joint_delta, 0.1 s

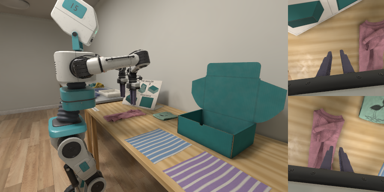R joints 100 17 -106 96 -81 76 71, 436 -38 117, 0 0 -100, 9 -100 0, 20. L joints 110 43 -118 103 -78 73 58, 460 212 132, 0 0 -100, 5 -100 0, 28. Torso joints 374. Base. Camera -98 -1043 405, 52 83 -20, 84 -54 0

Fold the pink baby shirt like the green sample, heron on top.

R499509497492502498542500 L492482501485502493566500 B500500500
